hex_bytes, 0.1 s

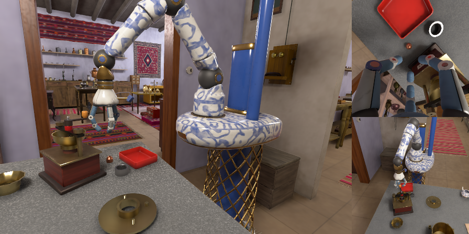R -259 206 692, 0 100 -2, -40 -2 -92, 41, tips 0 -28 147, 25 14 146, -25 14 147. Base. Camera 1140, 1 22 98, 100 -4 0

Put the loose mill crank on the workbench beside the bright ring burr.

7FC84969B7E37F69FCB5F800800800800800800800800800800800800
